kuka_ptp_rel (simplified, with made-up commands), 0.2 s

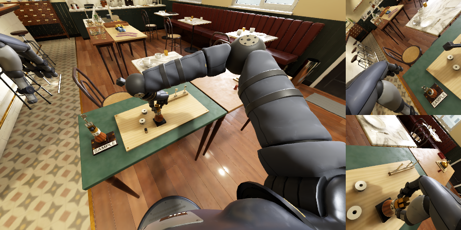R joints 107 17 -109 101 74 -96 127, 540 -74 939, 0 0 -100, 71 -70 0, 21, tips 14 26 124, 24 61 125, 6 62 125, -10 43 56, -22 42 51. L joints 116 55 -73 115 87 -100 59, 469 217 1173, 0 0 -100, -100 0 0, 96, tips 15 12 123, 21 -106 124, 4 -106 125, -13 -107 122, -28 -104 102. Torso joints 627. Base. Camera 126 -23 1337, 64 -20 -74, -30 -95 0

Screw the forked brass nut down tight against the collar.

R: PTP_REL {A1 1.49, A2 3.44, A3 -1.31, A4 4.70, A5 -3.95, A6 6.80, A7 -8.80}
R: GRIP(24.8)
R: SET_thumb({thumb_x -0.5, thumb_y -5.0, thumb_z 0.5})
R: SET_index({index_x 0.0, index_y 4.0, index_z 0.6})
R: SET_middle({middle_x 0.3, middle_y 3.4, middle_z 0.5})
L: PTP_REL {A1 0.05, A2 -0.08, A3 0.01, A4 -0.07, A5 0.02, A6 -0.05, A7 0.00}
